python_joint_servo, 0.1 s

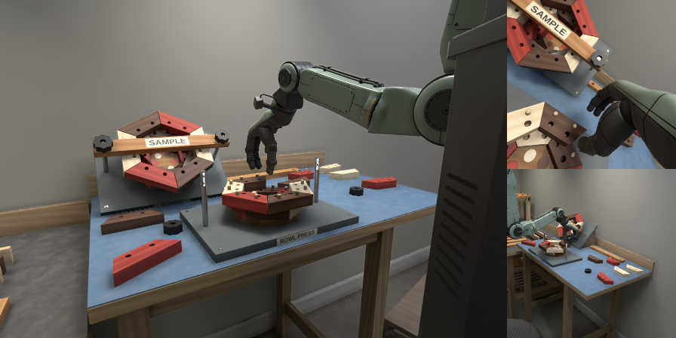R joints -46 0 109 -5 -72 8, 422 360 116, 0 1 -100, 78 62 0, 57, tips 19 18 148, 31 94 150, 9 94 150, -13 48 79. Torso joints 765. Base. Camera -355 251 281, 96 17 -22, 17 -99 -1
arm.servo_j([-0.802, -0.005, 1.900, -0.079, -1.250, 0.133])
arm.gripper.move(0.057)
arm.move_thumb(0.019, 0.018, 0.148)
arm.move_index(0.031, 0.094, 0.150)
arm.move_middle(0.009, 0.094, 0.150)
arm.move_ring(-0.013, 0.048, 0.079)
torso.move(0.765)
base.move(0.000, 0.000, 0.000)

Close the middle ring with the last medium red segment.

arm.servo_j([-0.681, 0.052, 1.838, 0.000, -1.238, 0.007])
arm.move_thumb(0.019, 0.017, 0.148)
arm.move_index(0.031, 0.095, 0.150)
arm.move_ring(-0.013, 0.049, 0.080)
